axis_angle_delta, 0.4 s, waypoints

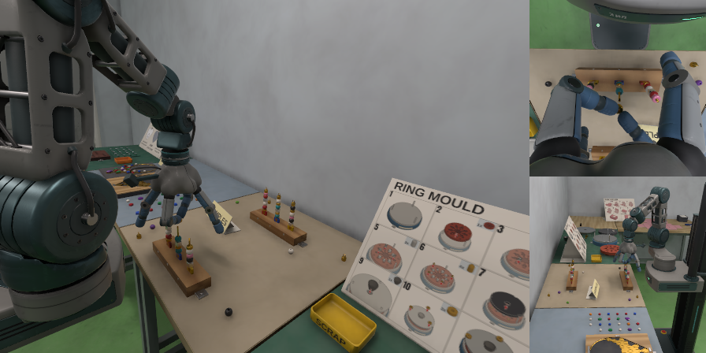R 302 -15 122, 1 0 -100, 70 72 0, 7, tips 0 -12 128, 97 0 156, 0 13 128, -99 0 155. Base. Camera 80 -560 442, 64 71 -31, 76 -65 7

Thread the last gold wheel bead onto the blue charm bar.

position: -0.3 0.3 -0.3; rotation: 0.50 0.67 -0.54 0.9; gripper: 0.0; thumb: 0.0 0.3 -0.3; index: 0.0 0.0 0.0; middle: 0.0 -0.5 -0.4; ring: 0.0 0.0 0.0
base: 0.0 0.0 0.0
